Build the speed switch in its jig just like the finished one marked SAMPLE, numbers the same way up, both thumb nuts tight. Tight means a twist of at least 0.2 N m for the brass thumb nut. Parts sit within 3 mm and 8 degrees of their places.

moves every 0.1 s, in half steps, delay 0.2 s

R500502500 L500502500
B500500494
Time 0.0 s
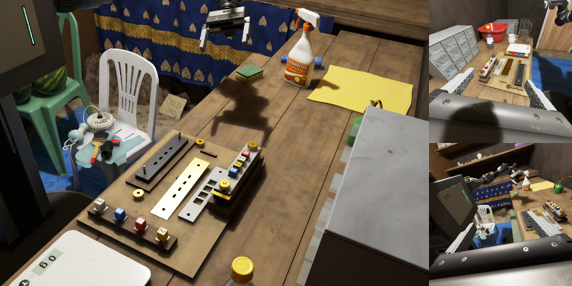C538 R404581375539520590592502460110e329612316 L511600485488536407406527523110e464587584

B500500480
R498502499 L499502497 B500500461
B500500446
L499500493 B500500437
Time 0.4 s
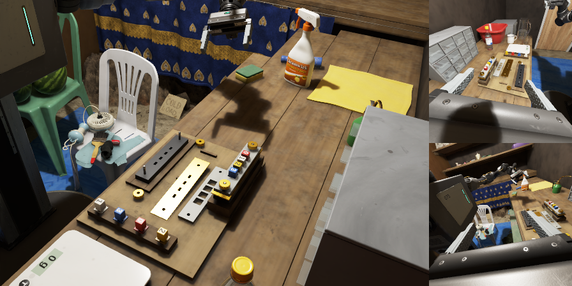C538 R400581372543520588590502455110e321612317 L511600477483536408408527527110e470587578

R497502497 B500500437
L500502500 B500500445
B500500460
L500502504 B500500478
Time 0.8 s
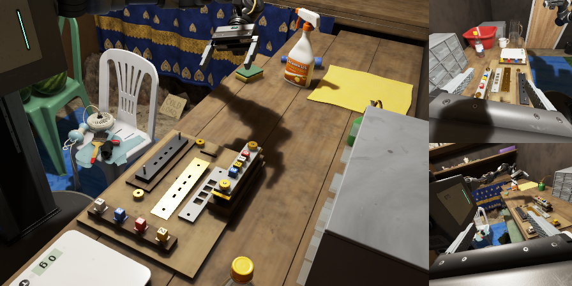C538 R381581364558520579580502441110e294612324 L510600448467536413414527543110e487587555

R503502503
L502502505
hold
R500502500
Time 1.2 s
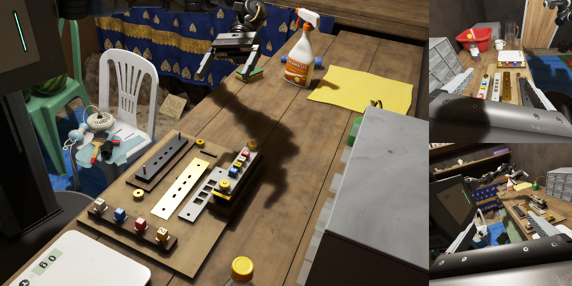C538 R378581364561520577578502438110e289612327 L509600442464536414416527546110e490587550

L498502499
hold
hold
L489506485512498498460
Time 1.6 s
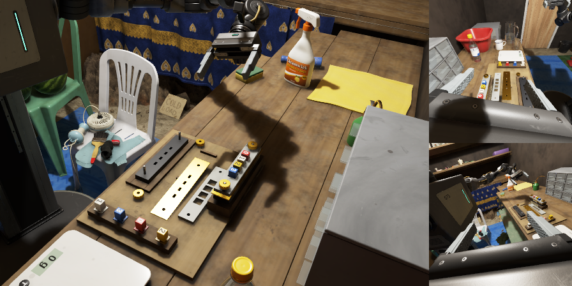C538 R378581364561520577578502438110e289612327 L509600442464536414416527546110e490587550

L478510465524496495460
L464516440540494493460
L454524427550492490460
L449534420557492489468e542446379
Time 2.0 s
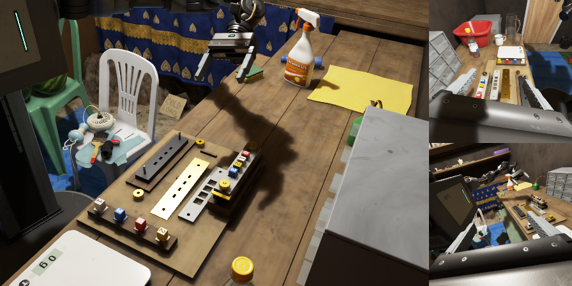C538 R378581364561520577578502438110e289612327 L505602436467549419415522548086e493584543

L450544423557492487500e530428370
L452554428555490488500e519420371
L456566434552490489500e506420370
L464580446545492491500e496434384
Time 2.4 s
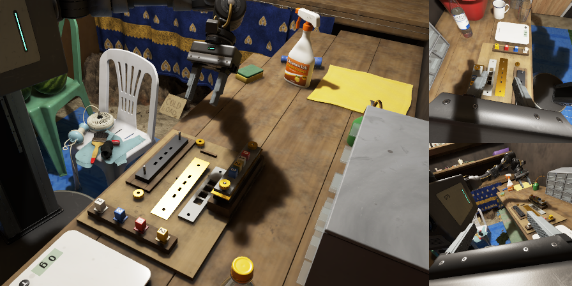C538 R378581364561520577578502438110e289612327 L495610420476579443413509549054e499572518

L469592455536494491500e490454394
L478602469526496494500e492486421
L485604479517498496500e495518439
L493596491509498499500
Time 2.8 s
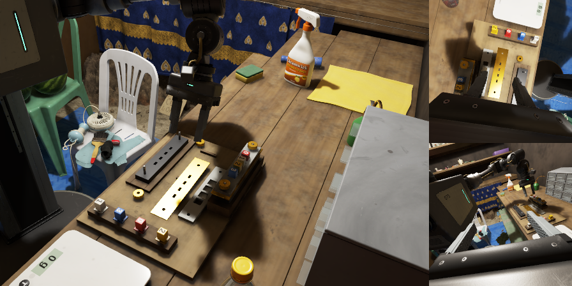C538 R378581363561520577578502438110e289612327 L488628411484592466411501546054e498563496

L497584497
L500556500
L498536499
L498516499
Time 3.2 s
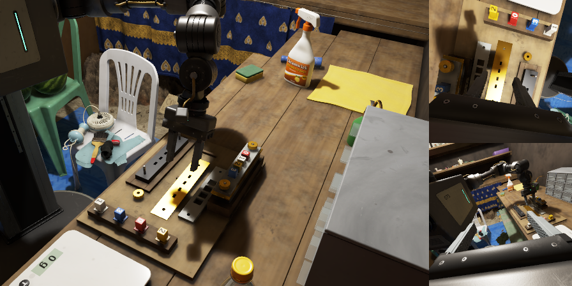C538 R378581364561520577578502438110e289612327 L487644409484594470411500546054e498571491

L500510500501500498500
hold
L500502500
hold
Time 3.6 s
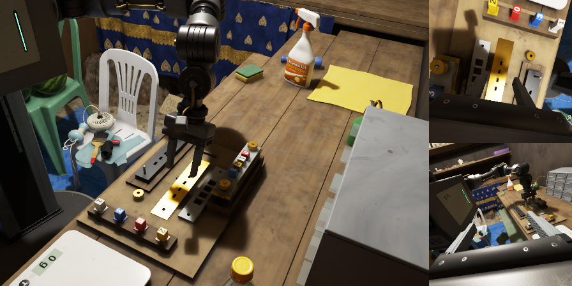C538 R378581364561520577578502438110e289612327 L487646409485594470411500546054e498572491

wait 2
L499520502
L501538503500502500500
L501554503
L500554500
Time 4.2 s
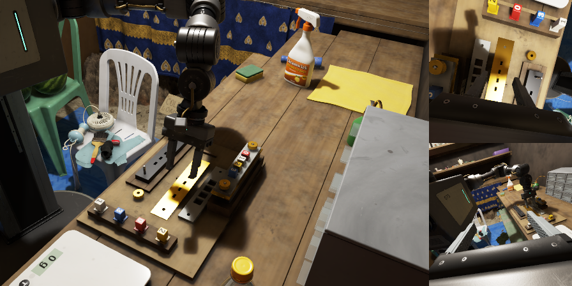C538 R378581364561520577578502438110e289612327 L487650409485594470411500546054e498574491

L499546502
L500530500
L500516500
hold
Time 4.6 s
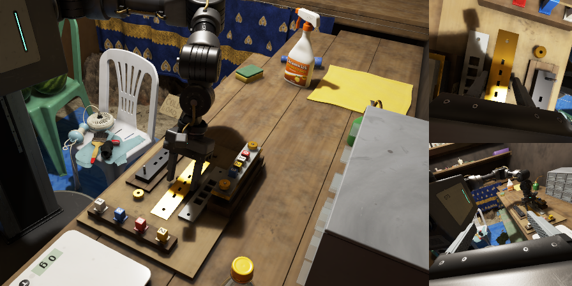C538 R378581364561520577578502438110e289612327 L487658409484594470411500546054e498579490

hold
L500502500500500500460
L500502500500500500460
L500502500500500500460
hold
L499502502500500500490
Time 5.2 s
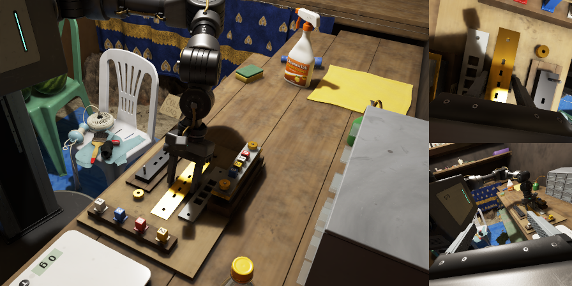C538 R378581364561520577578502438110e289612327 L487659409485594470411500546048e498580490

L499502502500500500490
L500502500500500500490
L500502500
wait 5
L500504500
hold
hold
L499486502
L498466506
L487442521497500501500
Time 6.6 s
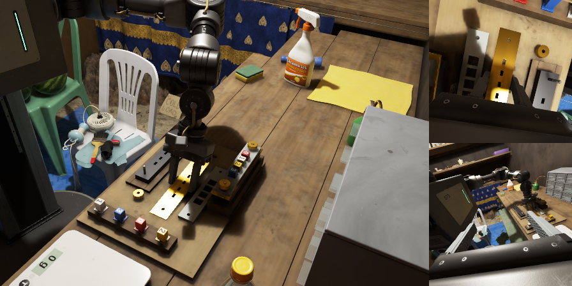C538 R378581364561520577578502438110e289612327 L487659409485594470411500546046e498579490

L477436540
L469448554497500503500
L466474562496500505500
L466492562494500504500e504498573
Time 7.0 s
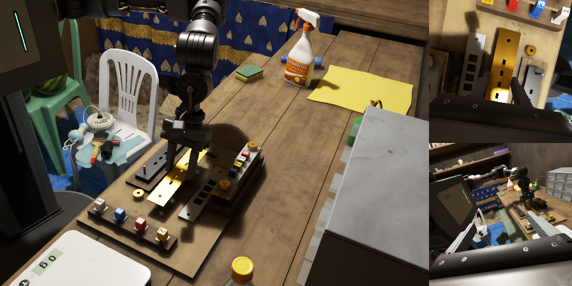C538 R378581363561520577578502438110e289612327 L484648415484594469411501546046e499574499

L467498560494500504500e501500570
L465502557
L469504554497500503500
L478508537
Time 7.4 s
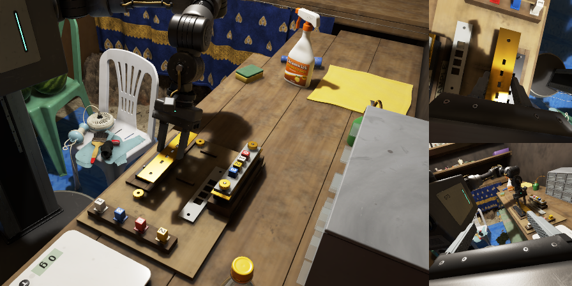C538 R378581364561520577578502438110e289612327 L477646427482592465411500546046e500574512

L490510520
L496510505
hold
hold
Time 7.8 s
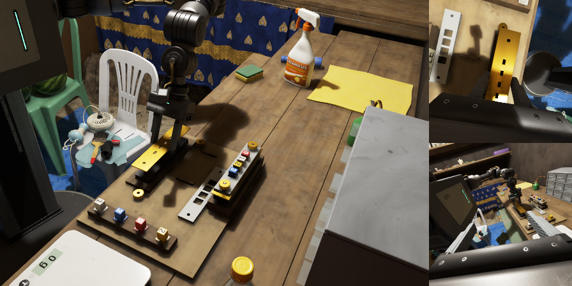C538 R378581364561520577578502438110e289612327 L473647434481591464411500546046e499576518

L499502502
hold
hold
hold
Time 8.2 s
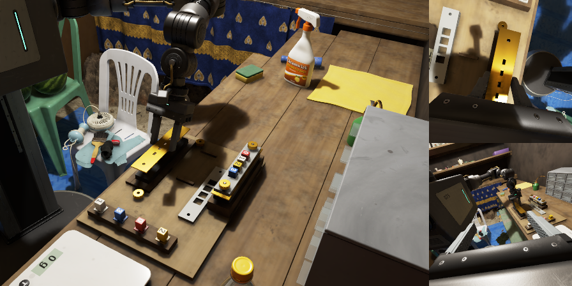C538 R378581364561520577578502438110e289612327 L473648434481592464411500546046e499576518

hold
L502504501500502500500
L502508501
L500510500
L500510500
L500512500
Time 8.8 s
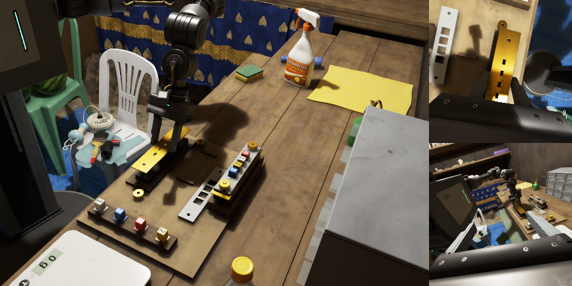C538 R378581364561520577578502438110e289612327 L473649434481592465412500547046e499577517

L499512502
L499512502
L500512500
L500512500
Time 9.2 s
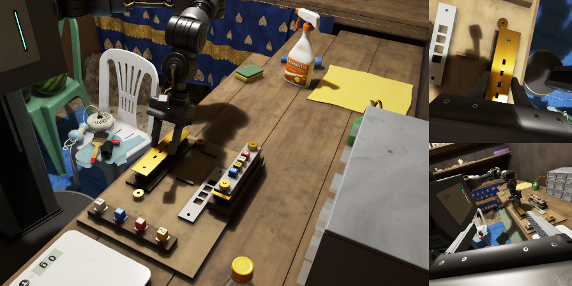C538 R378581364561520577578502438110e289612327 L473651434481592465412500547046e499578517

L500512500
L500512500
L500512500
L500512500
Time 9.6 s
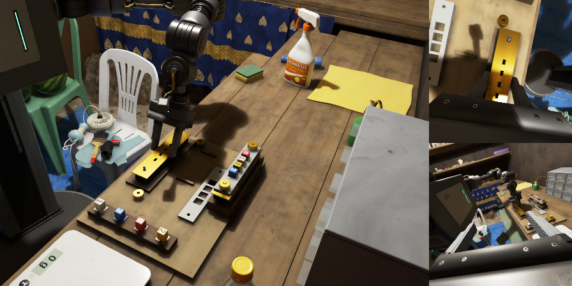C538 R378581364561520577578502438110e289612327 L474654434481592465412500547046e499580517

L500510500
hold
hold
hold
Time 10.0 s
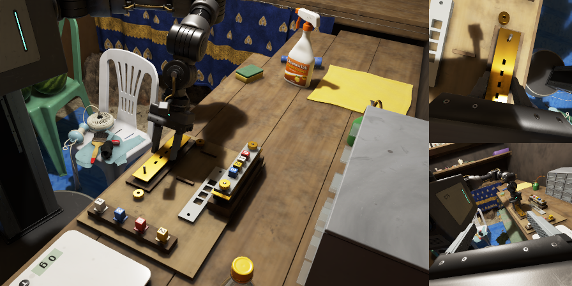C538 R378581364561520577578502438110e289612327 L474655434481592464412500547046e499580517

L499504502500500500512
hold
hold
hold
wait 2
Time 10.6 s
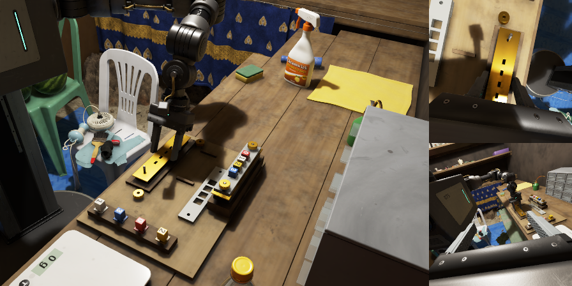C538 R378581364561520577578502438110e289612327 L473656434481592464412500547058e499581517

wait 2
L501484498
L498464495
L492446477
L483440456500500500474
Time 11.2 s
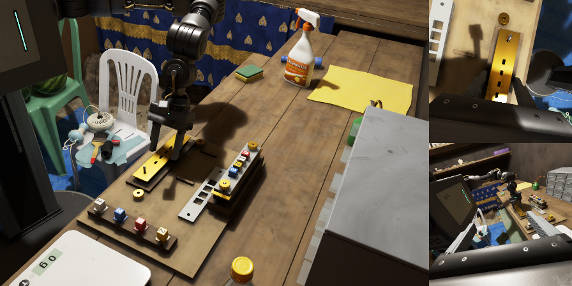C538 R378581364561520577578502438110e289612327 L474652433481592464412500547058e499579517

L476450427e503460425
L469466407
L467482402
L468492409
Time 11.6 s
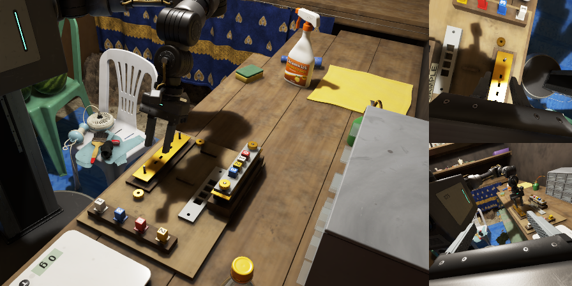C538 R378581364561520577578502438110e289612327 L469642420481592464412500547032e500572503

L472498421
L475502429
L474502418497500501500
L468504405
